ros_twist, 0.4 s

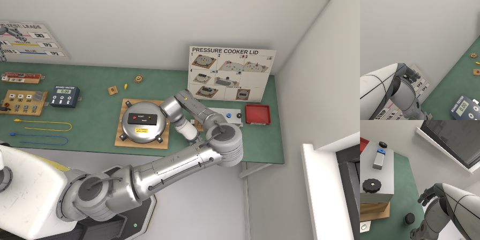R 460 -395 81, -1 0 -100, -39 -92 0, 68, tips 12 9 134, 25 93 135, 7 93 135, -11 44 71. L 505 435 359, 0 0 -100, -100 0 0, 104, tips 9 10 133, 25 -112 135, 7 -113 135, -11 -113 131. Base. Camera 149 -454 1084, 35 13 -93, 33 -95 -1

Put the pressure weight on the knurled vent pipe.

right_twist: {linear: {x: 0.000, y: -0.008, z: -0.026}, angular: {x: 0.00, y: 0.01, z: 0.03}}
right_gripper: {position: 0.068}
right_thumb: {thumb_x: 0.000, thumb_y: 0.000, thumb_z: 0.000}
right_index: {index_x: 0.000, index_y: 0.000, index_z: 0.000}
right_middle: {middle_x: 0.000, middle_y: 0.000, middle_z: 0.000}
right_ring: {ring_x: 0.000, ring_y: 0.000, ring_z: 0.000}
left_twist: {linear: {x: 0.000, y: 0.000, z: 0.000}, angular: {x: 0.00, y: 0.00, z: 0.00}}
left_gripper: {position: 0.104}
left_thumb: {thumb_x: 0.000, thumb_y: 0.000, thumb_z: 0.000}
left_index: {index_x: 0.000, index_y: 0.000, index_z: 0.000}
left_middle: {middle_x: 0.000, middle_y: 0.000, middle_z: 0.000}
left_ring: {ring_x: 0.000, ring_y: 0.000, ring_z: 0.000}
cmd_vel: {linear: {x: 0.000, y: 0.000}, angular: {z: 0.000}}
